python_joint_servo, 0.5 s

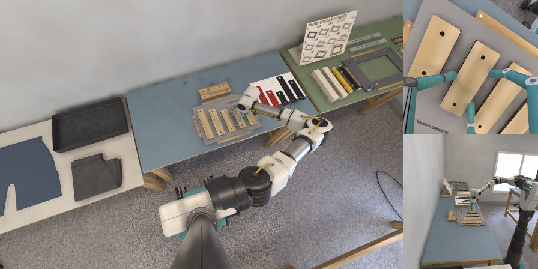R joints 59 73 -84 107 75 -68 -55, 475 -434 28, 1 5 -100, -2 100 5, 69, tips 0 -36 200, 37 22 199, -37 22 199. Torso joints 498. Base. Camera 29 -29 1137, 34 -10 -93, -30 -95 -1
arm.servo_j([1.025, 1.270, -1.471, 1.866, 1.308, -1.178, -0.961])
arm.gripper.move(0.069)
arm.move_thumb(0.000, -0.036, 0.200)
arm.move_index(0.037, 0.022, 0.199)
arm.move_middle(-0.037, 0.022, 0.199)
torso.move(0.498)
base.move(0.000, 0.000, 0.000)

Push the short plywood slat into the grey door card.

arm.servo_j([1.029, 1.252, -1.477, 1.856, 1.291, -1.209, -0.946])
arm.gripper.move(0.054)
arm.move_thumb(0.000, -0.023, 0.198)
arm.move_index(0.033, 0.012, 0.198)
arm.move_middle(-0.033, 0.013, 0.198)
